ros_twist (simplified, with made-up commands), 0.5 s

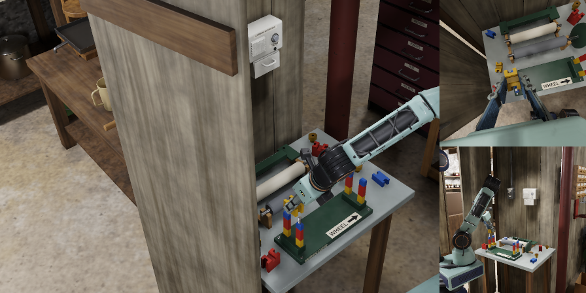R 442 252 964, 49 7 -87, 15 -99 0, 29. Base. Camera -433 871 2114, 69 -32 -65, -48 -87 -8

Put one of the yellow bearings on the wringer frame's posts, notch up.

twist: {linear: {x: 0.001, y: 0.003, z: -0.045}, angular: {x: 0.02, y: 0.02, z: 0.00}}
gripper: {position: 0.000}
cmd_vel: {linear: {x: 0.000, y: 0.000}, angular: {z: 0.000}}
